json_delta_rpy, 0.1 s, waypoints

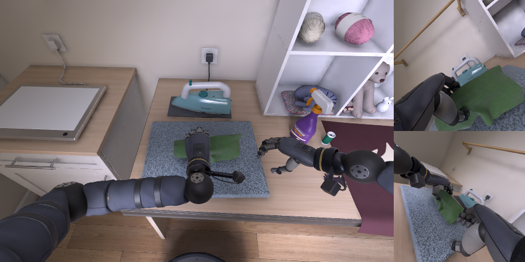R 424 -220 864, 13 37 -92, 74 58 34, 43, tips 14 18 124, 21 76 125, 4 76 125, -13 77 122, -27 79 110. L 508 -23 836, 57 -3 -82, -82 -3 -57, 47, tips 16 -16 124, 21 -78 126, 4 -77 125, -13 -75 122, -28 -74 109. Base. Head 0 50. Camera 127 0 1368, 64 0 -77, 0 -100 0

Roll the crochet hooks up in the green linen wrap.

{"right": {"position": {"x": -0.8, "y": 0.2, "z": 0.4}, "thumb": {"thumb_x": 0.2, "thumb_y": 0.2, "thumb_z": 0.0}, "index": {"index_x": 0.0, "index_y": -0.7, "index_z": 0.0}, "middle": {"middle_x": 0.0, "middle_y": 0.1, "middle_z": 0.0}, "ring": {"ring_x": 0.0, "ring_y": 0.2, "ring_z": 0.0}, "little": {"little_x": -0.1, "little_y": -0.7, "little_z": 0.0}}, "left": {"position": {"x": -4.3, "y": 0.1, "z": -2.8}, "rotation": {"roll": 0.0, "pitch": -0.9, "yaw": 0.0}, "grip": 0.33, "thumb": {"thumb_x": -0.1, "thumb_y": -12.8, "thumb_z": -1.8}, "index": {"index_x": -0.2, "index_y": 6.7, "index_z": -0.7}, "middle": {"middle_x": 0.1, "middle_y": 2.4, "middle_z": -0.4}, "ring": {"ring_x": 0.2, "ring_y": 3.2, "ring_z": -0.4}, "little": {"little_x": 0.2, "little_y": -0.7, "little_z": 0.0}}, "base": {"forward": -0.4, "left": 0.0, "turn_left": 0.0}, "head": {"pan": 0.0, "tilt": -0.1}}
